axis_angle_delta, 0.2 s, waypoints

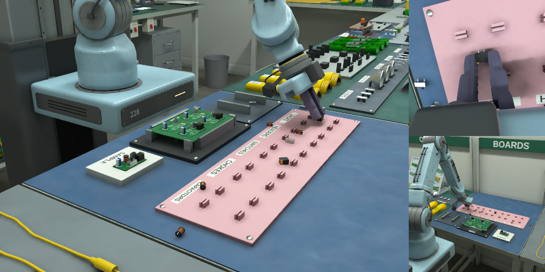R 577 74 23, 55 0 -83, 0 -100 0, 12. Base. Camera 839 -766 319, -50 78 -38, 84 54 0

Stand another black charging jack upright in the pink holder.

position: 0.0 -1.5 1.4; rotation: -0.01 1.00 0.00 8.0; gripper: 0.0
base: 0.0 0.0 0.0
